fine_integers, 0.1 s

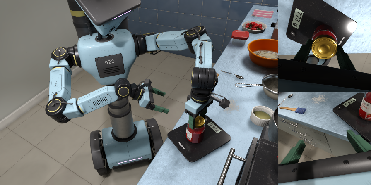R 380 208 82, 13 84 -53, 99 -16 -1, 104. L 561 286 122, 0 -1 -100, 51 -86 1, 59. Camera 1077 2 767, -76 10 -65, 21 97 -9
37992,20778,8234,-17494,-14874,-9651,10373,56142,28584,12243,30239,8296,-15,5922

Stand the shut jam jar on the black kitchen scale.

38028,20787,8199,-17496,-14866,-9643,10373,56146,28595,11946,30252,8265,-7,4996
